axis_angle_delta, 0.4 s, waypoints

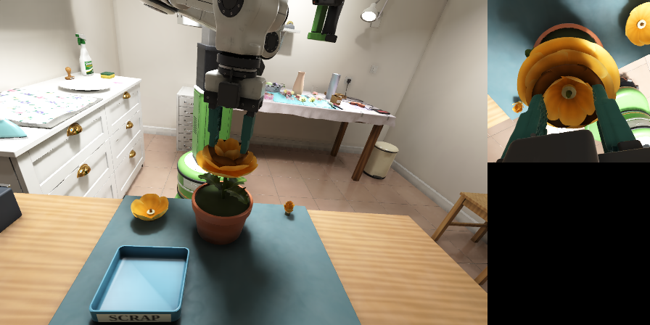R 767 -282 229, 0 1 -100, -64 -77 -1, 51. Camera 1136 -459 410, -76 44 -47, 43 89 14

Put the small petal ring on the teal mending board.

position: -0.1 0.0 1.0; rotation: -0.89 0.45 0.08 0.5; gripper: 4.7
